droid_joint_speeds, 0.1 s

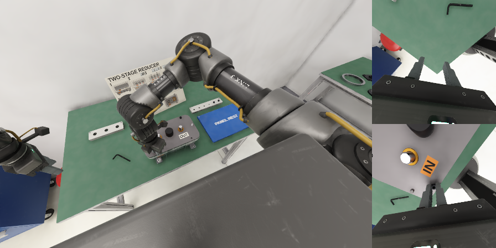R joints 93 -6 -110 107 -70 -3 68, 384 17 109, 0 0 -100, -72 -69 0, 11. L joints 113 56 -123 122 -72 4 95, 429 380 192, 0 -1 -100, -85 -53 0, 48. Torso joints 803. Base. Camera 116 -27 668, 53 -22 -82, -38 -92 0

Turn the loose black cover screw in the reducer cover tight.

[0.05, -0.02, -0.15, 0.05, 0.18, -0.06, 2.27, 1.00, -0.04, 0.00, -0.01, 0.00, 0.03, -0.05, 0.00, 0.57, 0.020, 0.000, 0.000, 0.00]
